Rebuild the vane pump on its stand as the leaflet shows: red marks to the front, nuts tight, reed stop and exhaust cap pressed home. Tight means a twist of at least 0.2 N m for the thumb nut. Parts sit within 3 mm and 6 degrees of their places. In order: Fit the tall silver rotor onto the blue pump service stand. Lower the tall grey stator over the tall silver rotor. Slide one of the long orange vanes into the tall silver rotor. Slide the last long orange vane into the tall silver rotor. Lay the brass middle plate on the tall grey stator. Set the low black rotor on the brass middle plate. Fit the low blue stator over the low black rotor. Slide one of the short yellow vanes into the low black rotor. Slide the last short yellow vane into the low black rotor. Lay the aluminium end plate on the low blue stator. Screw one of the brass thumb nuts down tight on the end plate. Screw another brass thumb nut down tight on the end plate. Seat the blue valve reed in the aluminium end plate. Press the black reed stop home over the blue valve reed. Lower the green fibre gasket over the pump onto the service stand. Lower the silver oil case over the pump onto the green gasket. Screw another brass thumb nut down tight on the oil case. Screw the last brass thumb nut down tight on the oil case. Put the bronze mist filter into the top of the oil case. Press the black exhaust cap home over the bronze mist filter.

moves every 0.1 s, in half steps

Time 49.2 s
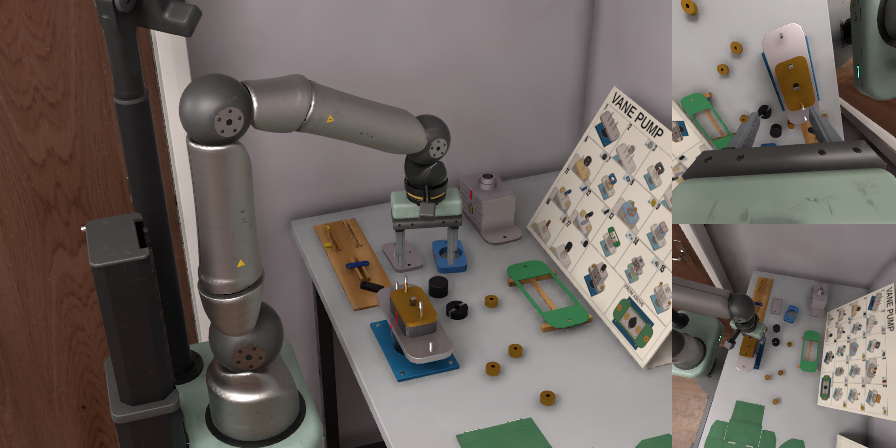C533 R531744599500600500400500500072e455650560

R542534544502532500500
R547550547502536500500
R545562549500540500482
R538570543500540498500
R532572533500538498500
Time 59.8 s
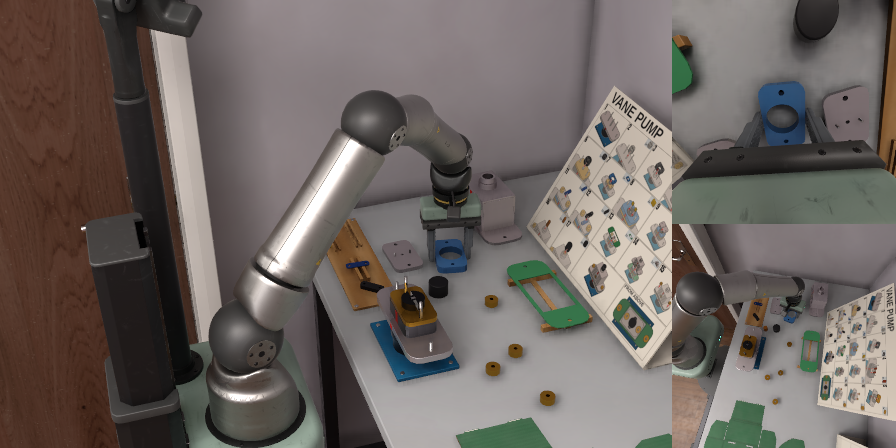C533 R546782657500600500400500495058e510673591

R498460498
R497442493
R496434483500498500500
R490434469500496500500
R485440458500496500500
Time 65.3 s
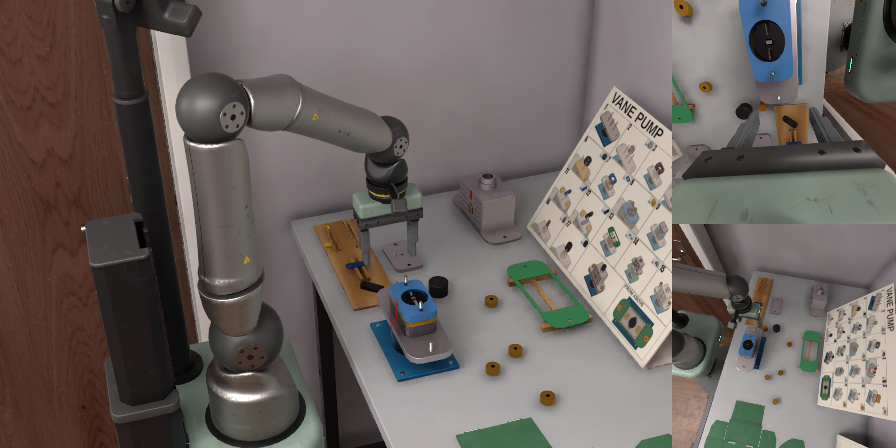C533 R514751616501600500403500474072e454650562

R461512596500500500460
R463514594500500500460
R463514594502500500460
R461514594502500500484
R463514596e575516541
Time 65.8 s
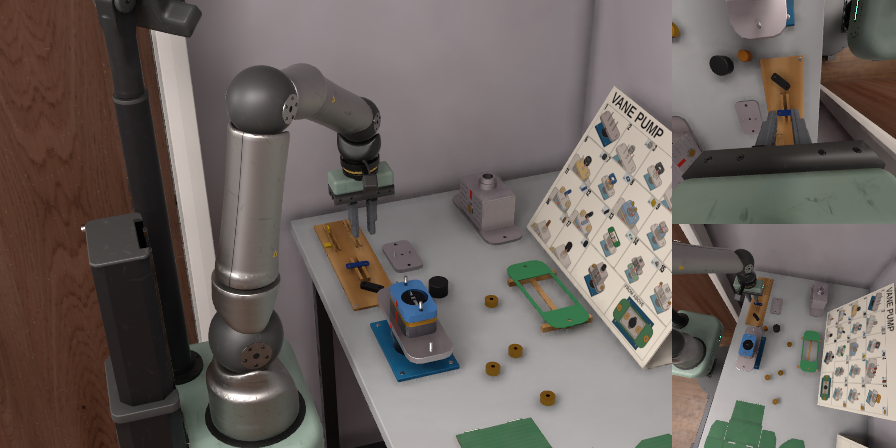C533 R503755642501600499403500474020e470651569

R463514596
R464516592
R462518592
R464522592
R464526590
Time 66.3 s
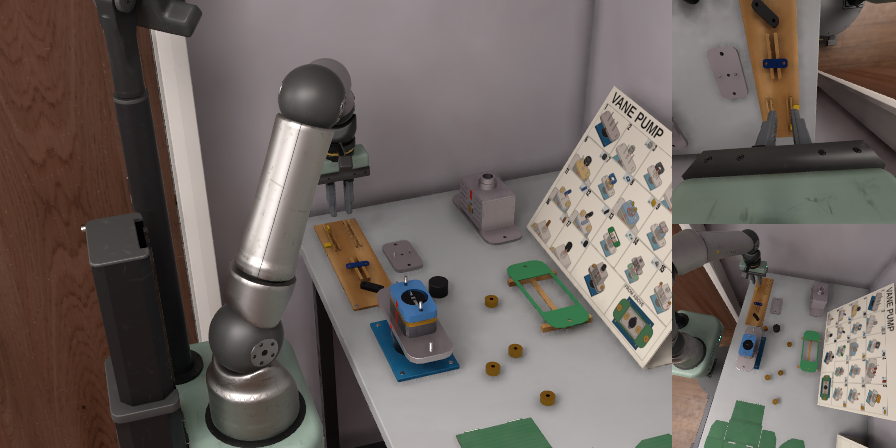C533 R493760668500600499403500474020e487659586

R465530585
R473534568
R481536551
R489534532
R494528517
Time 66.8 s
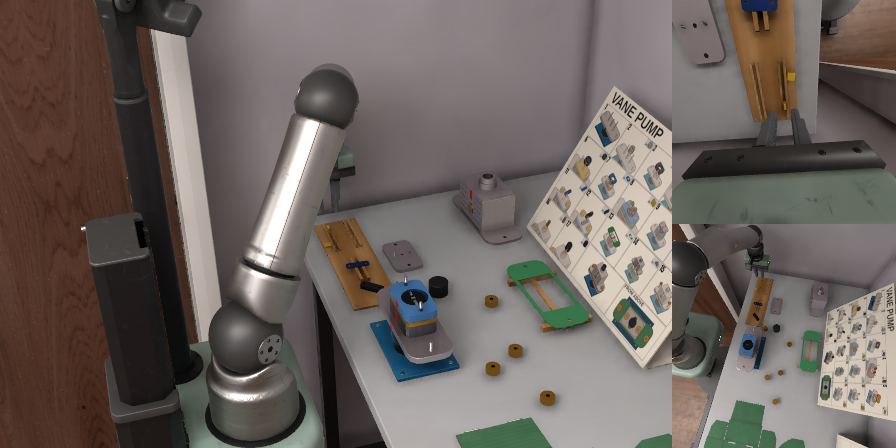C533 R487770683501600500403500474020e492669603

R497516503
hold
hold
hold
R500512500
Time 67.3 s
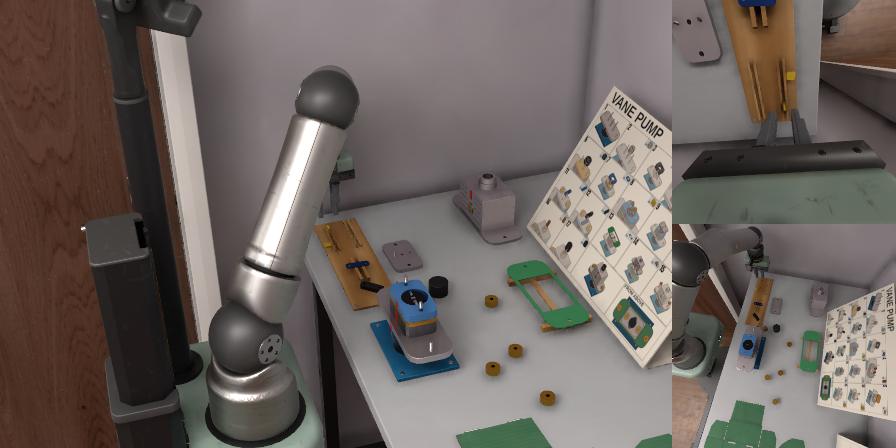C533 R487771683501600500403501474020e492670604

R500526500
R500532500500498502500
R500528500500496500500
R500524500
R498520500
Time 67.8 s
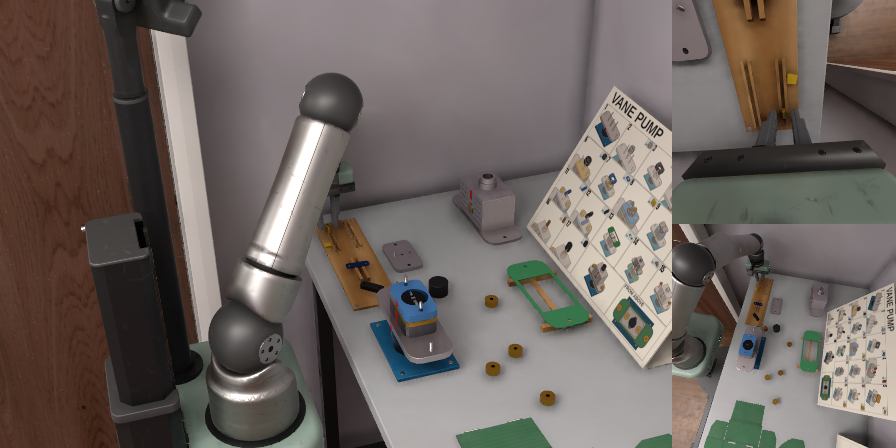C533 R487779683500600500404500472020e494672606

hold
hold
R500500500500500500480
hold
hold
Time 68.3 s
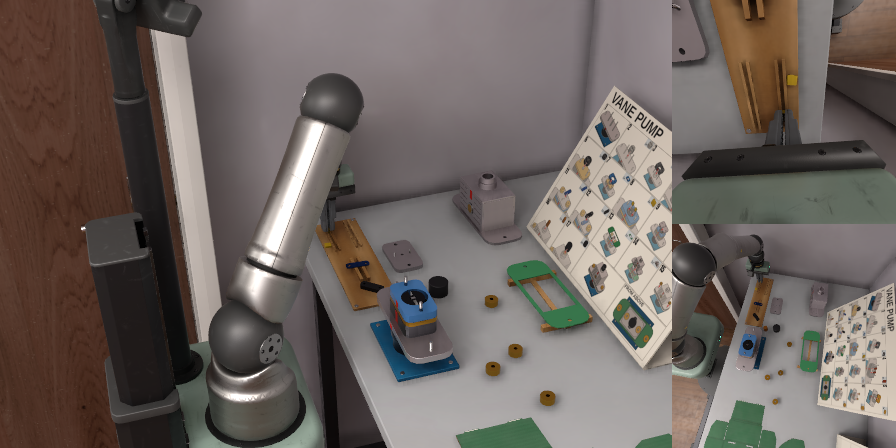C533 R487780683500600500404500472003e494673607

hold
R500496500
R500482500
R500466500
R504452493
R507444485
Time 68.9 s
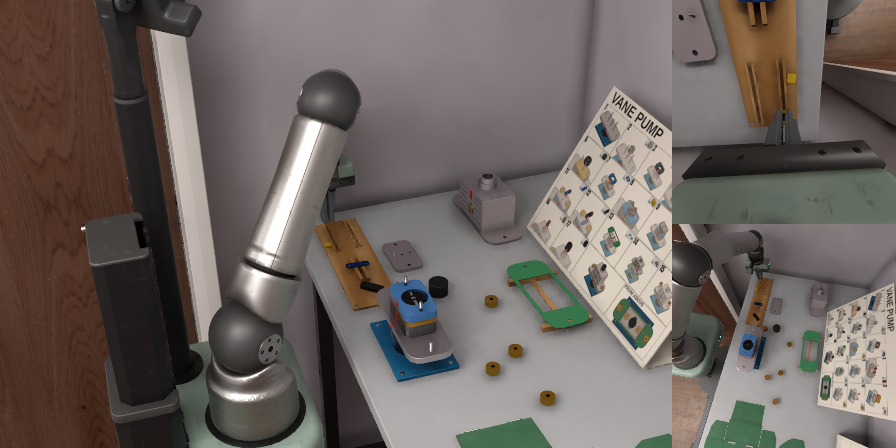C533 R487773683500600500404500472003e493670604

R510444473
R514450464
R521454451
R525458440
R530464427
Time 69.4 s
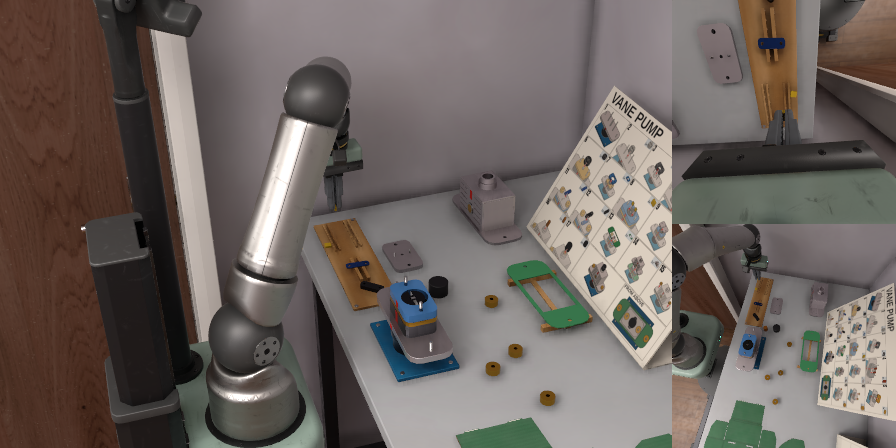C533 R492759671501600500404501472003e488661590

R532468417
R536472410
R538476408
R539480406500502502500
R537482406
